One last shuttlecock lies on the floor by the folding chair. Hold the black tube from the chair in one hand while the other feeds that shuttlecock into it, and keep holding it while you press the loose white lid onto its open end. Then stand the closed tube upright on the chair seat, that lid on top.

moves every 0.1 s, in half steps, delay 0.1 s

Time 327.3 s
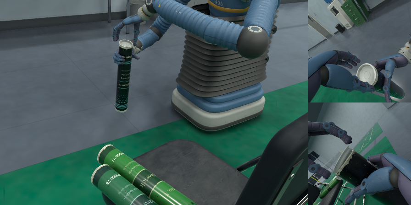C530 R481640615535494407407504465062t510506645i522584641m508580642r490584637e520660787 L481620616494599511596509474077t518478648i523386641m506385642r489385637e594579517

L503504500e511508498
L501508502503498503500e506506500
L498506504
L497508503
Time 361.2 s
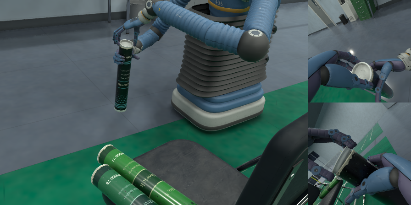C530 R481640615535494407407504465062t509505645i522584641m508580642r490585637e520660787 L483622618499598522599504487071t519470648i522392642m506376642r489396637e595583517

L503498503490498506500
L503498503493498504500
L503498503496500501500
hold
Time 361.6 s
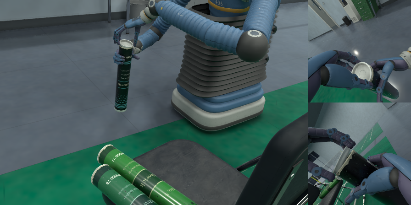C530 R481640615535494407407504465062t509505645i522584641m508580642r490585637e520660787 L483623618494599516599508489071t519470648i522392642m506376642r489396637e594583518

hold
Lt498512500i500494498r500494499
Lt500501500
Li500494498r500494499
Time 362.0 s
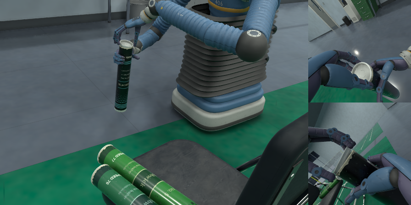C530 R481640615535494407407504465062t509505645i522584641m508580642r490585637e520660787 L483623618494599515599507488073t519472648i522391642m506376642r489394637e594583518

hold
Li501499500r500498500
hold
Lr500499500
Li500499500r500499500
hold
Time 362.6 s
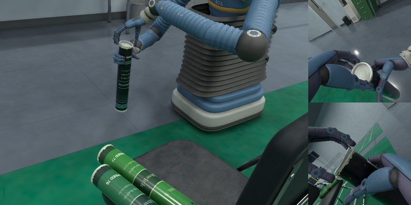C530 R481640615535494407407504465062t510505645i522584641m508580642r490585637e520660787 L483623618495599515599507488076t519471648i523384640m506376642r489387637e594583518

Lr500499500
Lr500499500
Rt500511501r499499500
Lr500498500
L500494500
L500490500
L503484500
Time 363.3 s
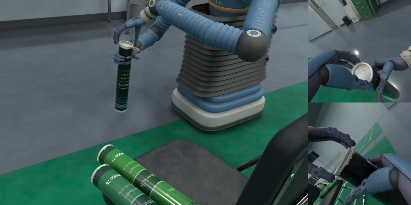C530 R481640615535494407407504465062t509505645i521584641m508580642r489585637e520660787 L483622618495599515599507488076t519471648i523384640m506376642r489385637e594583518

L503482500
L503484500
L500488500
L500492500
